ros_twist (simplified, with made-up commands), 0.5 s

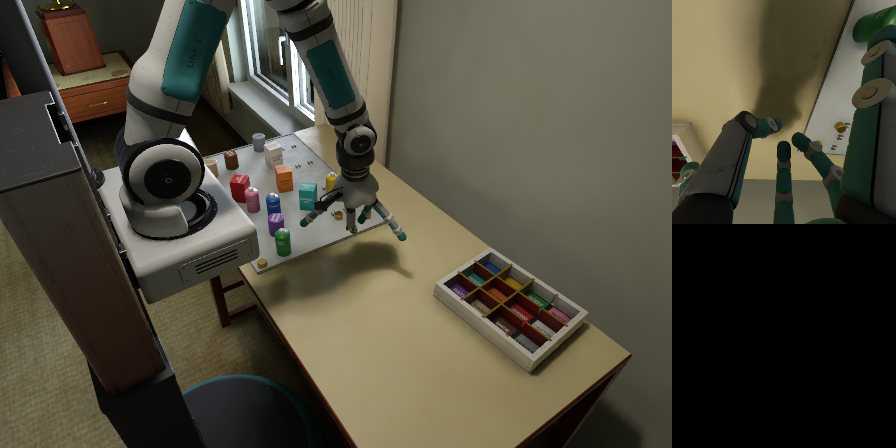R 440 -13 127, 9 8 -99, 72 69 12, 20, tips 0 -18 146, 113 -36 129, 10 15 146, -11 15 146, -113 -37 129. Base. Camera -45 -661 799, 43 64 -64, 83 -55 0

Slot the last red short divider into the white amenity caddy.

twist: {linear: {x: -0.117, y: 0.195, z: 0.028}, angular: {x: 0.02, y: -0.03, z: -0.64}}
gripper: {position: 0.020}
thumb: {thumb_x: 0.000, thumb_y: 0.000, thumb_z: 0.000}
index: {index_x: 0.000, index_y: 0.000, index_z: 0.000}
middle: {middle_x: 0.000, middle_y: 0.000, middle_z: 0.000}
ring: {ring_x: 0.000, ring_y: 0.000, ring_z: 0.000}
little: {little_x: 0.000, little_y: 0.000, little_z: 0.000}
cmd_vel: {linear: {x: 0.000, y: 0.000}, angular: {z: 0.000}}
